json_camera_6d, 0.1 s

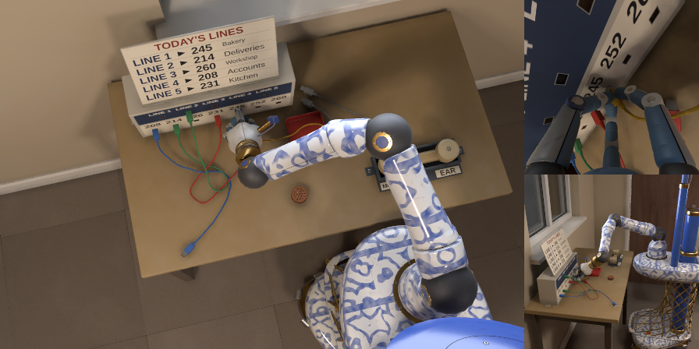R -61 -149 1540, -16 -58 80, 14 79 60, 5, tips 0 -4 144, 12 7 146, -12 7 146. Base. Camera 1510, -1 -25 -97
{"arm": {"position": [-0.061, -0.149, 1.540], "rotation": [0.977, -0.207, 0.051, 0.136, 0.789, 0.599], "gripper": 0.005, "thumb": [0.000, -0.004, 0.144], "index": [0.012, 0.007, 0.146], "middle": [-0.012, 0.007, 0.146]}, "base": [0.000, 0.000, 0.000]}

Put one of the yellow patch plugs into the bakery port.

{"arm": {"position": [-0.062, -0.154, 1.543], "rotation": [0.977, -0.206, 0.050, 0.135, 0.788, 0.600], "gripper": 0.005, "thumb": [0.000, -0.003, 0.143], "index": [-0.015, 0.000, 0.129], "middle": [0.014, 0.000, 0.129]}, "base": [0.000, 0.000, 0.000]}
